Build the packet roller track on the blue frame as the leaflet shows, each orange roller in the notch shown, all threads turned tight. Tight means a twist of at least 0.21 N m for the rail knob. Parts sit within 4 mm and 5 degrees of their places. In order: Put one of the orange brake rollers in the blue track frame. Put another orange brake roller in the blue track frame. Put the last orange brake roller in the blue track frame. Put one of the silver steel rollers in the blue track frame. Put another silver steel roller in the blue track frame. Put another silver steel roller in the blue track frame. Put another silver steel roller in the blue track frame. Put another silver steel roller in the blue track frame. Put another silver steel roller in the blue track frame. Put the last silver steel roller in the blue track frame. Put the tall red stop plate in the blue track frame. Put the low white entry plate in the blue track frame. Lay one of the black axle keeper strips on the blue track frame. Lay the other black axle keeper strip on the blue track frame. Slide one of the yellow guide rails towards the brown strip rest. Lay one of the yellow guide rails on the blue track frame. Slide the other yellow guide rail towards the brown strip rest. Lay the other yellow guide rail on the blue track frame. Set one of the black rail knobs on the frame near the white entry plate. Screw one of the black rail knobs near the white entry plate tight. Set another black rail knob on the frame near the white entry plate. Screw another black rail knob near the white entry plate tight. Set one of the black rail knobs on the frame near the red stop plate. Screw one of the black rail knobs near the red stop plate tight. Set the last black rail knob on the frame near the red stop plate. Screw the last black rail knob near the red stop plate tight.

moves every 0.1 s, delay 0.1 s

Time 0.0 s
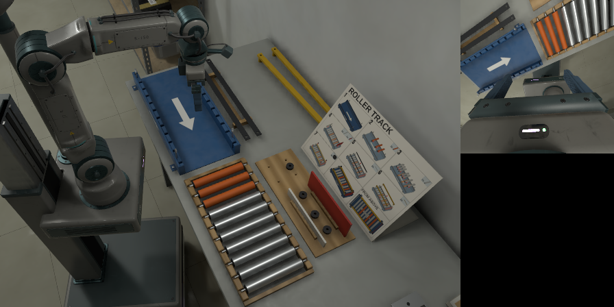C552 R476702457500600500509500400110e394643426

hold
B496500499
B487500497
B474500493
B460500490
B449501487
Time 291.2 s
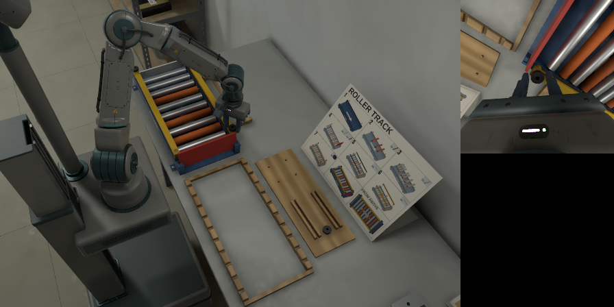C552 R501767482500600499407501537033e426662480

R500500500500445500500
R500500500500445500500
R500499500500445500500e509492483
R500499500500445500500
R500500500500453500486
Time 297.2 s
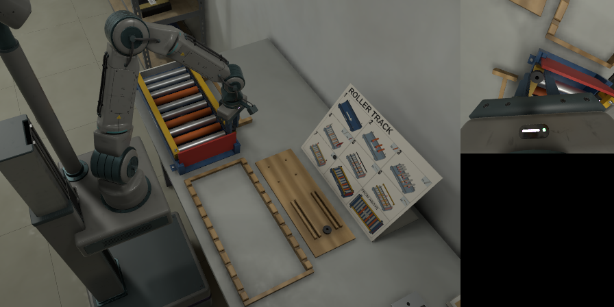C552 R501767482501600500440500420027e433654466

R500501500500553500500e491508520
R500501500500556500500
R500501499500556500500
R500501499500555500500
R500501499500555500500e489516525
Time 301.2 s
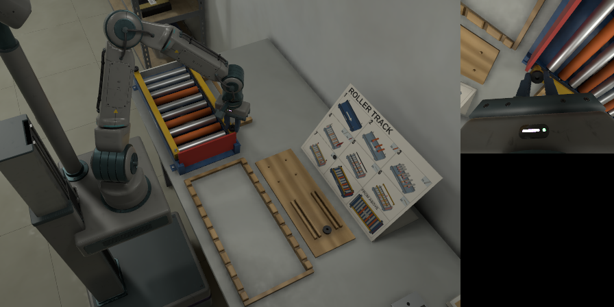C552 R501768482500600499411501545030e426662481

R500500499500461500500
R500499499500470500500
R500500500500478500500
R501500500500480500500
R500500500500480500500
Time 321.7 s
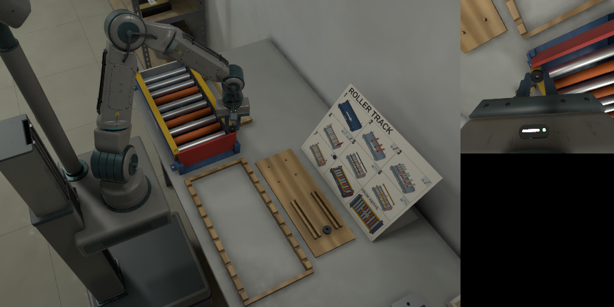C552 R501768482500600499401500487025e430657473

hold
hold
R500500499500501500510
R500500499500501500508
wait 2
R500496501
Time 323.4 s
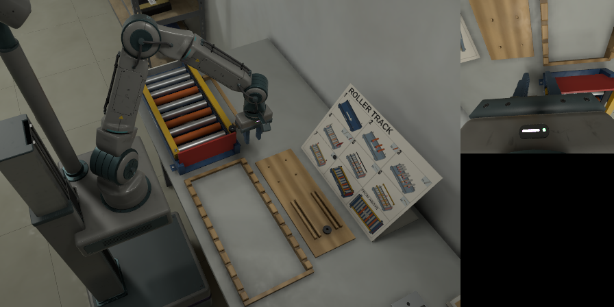C552 R520760461500600500412500453033e442657465

R536500461499480500500
R536500461500480500500
R536500461500480499500
R535500460500480499500
R535500461500479500500
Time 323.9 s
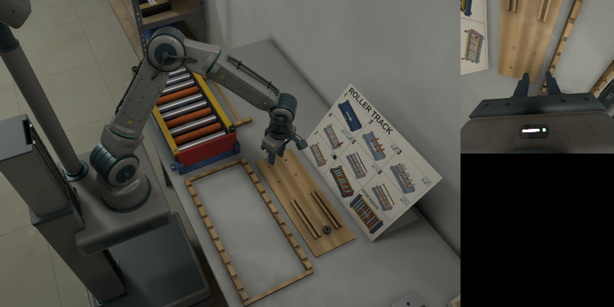C552 R538760441500600499434499425033e459661458

R536500461500479500500
R536500461500480500500
R535500460500480499500
R536500461500480499500e531521478
R536500461500480500500
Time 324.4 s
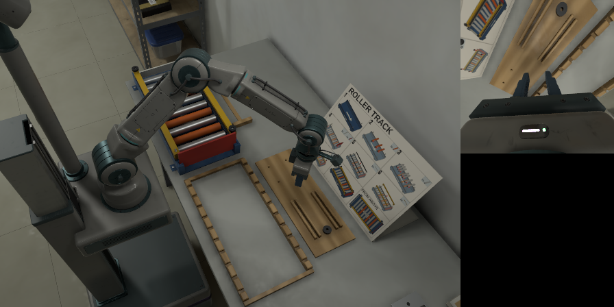C552 R558760419500600499468499405033e479671445

R536500461500480500500
R535500461500480499500
R534500461500481499500
R531503467500483500500
R525508473500486500500
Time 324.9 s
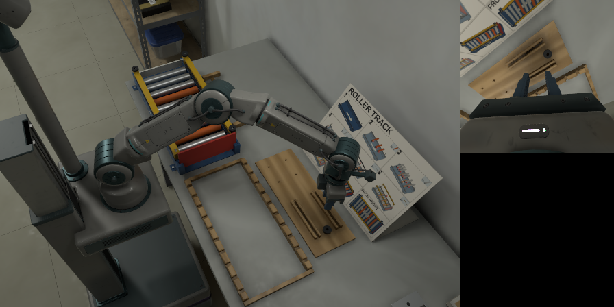C552 R574760401499600499499499400033e491683432

R517513482500491499500
R509515490500495499500
R504513496
R502509499
R500504499
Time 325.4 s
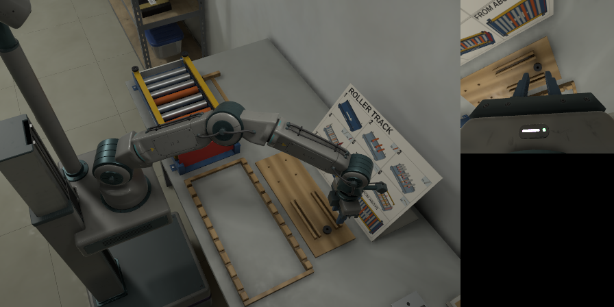C552 R580767395499600499512499401033e498694423

hold
hold
hold
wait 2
R497507500
R494516499
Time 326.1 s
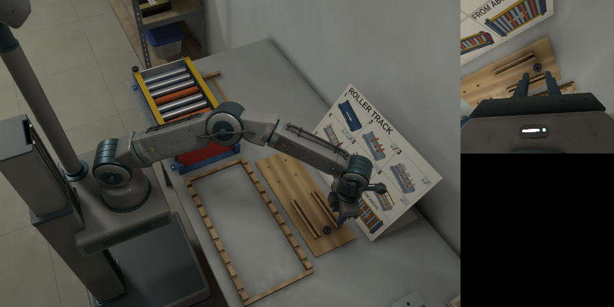C552 R580768394499600499511499401033e498693424

R492527499
R492534499
R494535500
R496531500
R498526500
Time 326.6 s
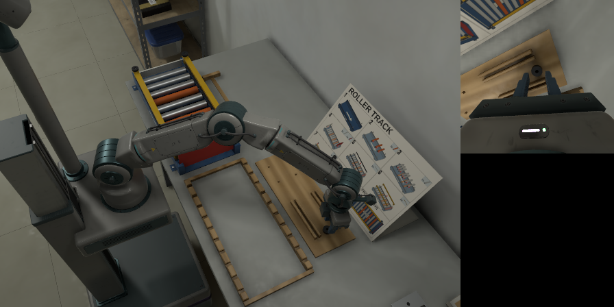C552 R576782394499600499511499401033e498695425

R499521500
R500512500
hold
hold
R500500500500500500483
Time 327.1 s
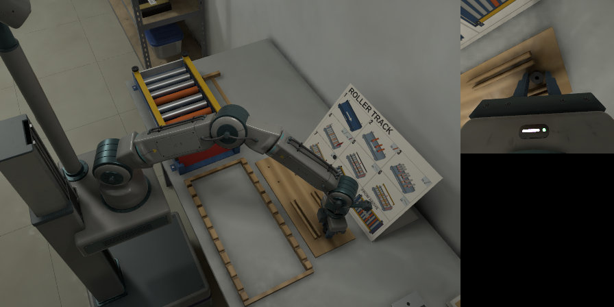C552 R576789394500600499511499401033e500698425

hold
hold
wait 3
R500491500e499498504
R500480500
R501465500
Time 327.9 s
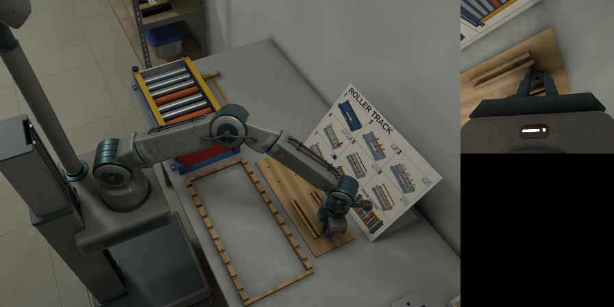C552 R576786394500600499511499401026e499697426

R499456500
R495451503
R488452509500501500500
R478462517500502500500
R468474524500502500500
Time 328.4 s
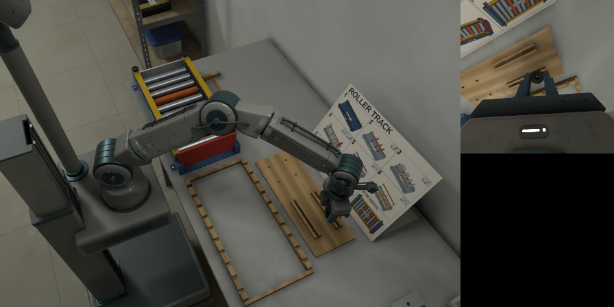C552 R573765396500600499510499401026e494687427

R459487530500503501500
R454494534500504501500
R452499536500504501500e462467526
R451500536500504500500
R451500536500504501500
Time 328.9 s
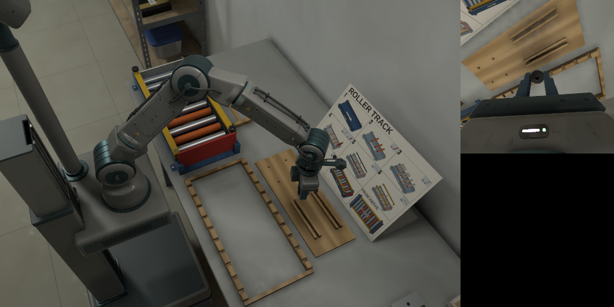C552 R551760412500600499504499400026e477668438

R451499535500504501500
R452500536500503501500
R452500536500503500500
R452500536500504500500
R451499536500504501500
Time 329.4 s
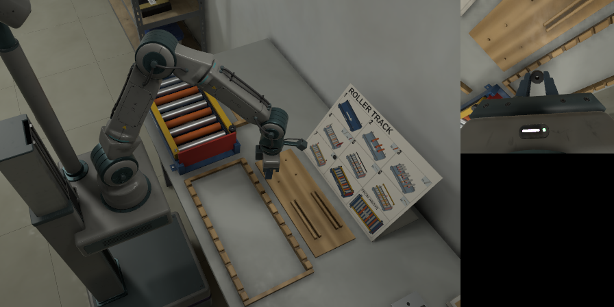C552 R524760433501600499497499400026e451653444

R451499536500504501500
R452500536500504501500
R452500535500504500500
R452500536500503500500
R451499536501503500500
